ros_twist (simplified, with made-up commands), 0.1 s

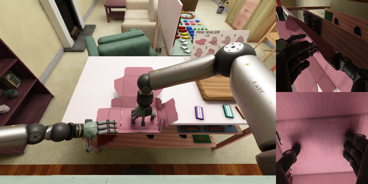R 446 -28 820, 0 1 -100, 0 100 1, 89, tips 0 -55 145, 23 53 147, 0 52 147, -23 52 147. L 364 143 861, 26 -79 -56, 0 58 -81, 49, tips 0 34 145, 23 -33 146, 0 -33 146, -23 -33 146. Base. Head 0 52. Camera 126 1 1485, 62 0 -78, 0 -100 0

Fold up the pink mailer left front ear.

right_twist: {linear: {x: 0.000, y: 0.000, z: 0.000}, angular: {x: 0.00, y: 0.00, z: 0.00}}
right_gripper: {position: 0.094}
right_thumb: {thumb_x: 0.000, thumb_y: 0.000, thumb_z: 0.000}
right_index: {index_x: 0.000, index_y: 0.000, index_z: 0.000}
right_middle: {middle_x: 0.000, middle_y: 0.000, middle_z: 0.000}
right_ring: {ring_x: 0.000, ring_y: 0.011, ring_z: -0.002}
left_twist: {linear: {x: 0.093, y: -0.037, z: 0.047}, angular: {x: 0.02, y: 0.16, z: -0.22}}
left_gripper: {position: 0.050}
left_thumb: {thumb_x: 0.000, thumb_y: 0.000, thumb_z: 0.000}
left_index: {index_x: 0.000, index_y: 0.000, index_z: 0.000}
left_middle: {middle_x: 0.000, middle_y: 0.000, middle_z: 0.000}
left_ring: {ring_x: 0.000, ring_y: 0.000, ring_z: 0.000}
cmd_vel: {linear: {x: 0.000, y: 0.000}, angular: {z: 0.00}}
head: {pan: 0.00, tilt: 0.00}
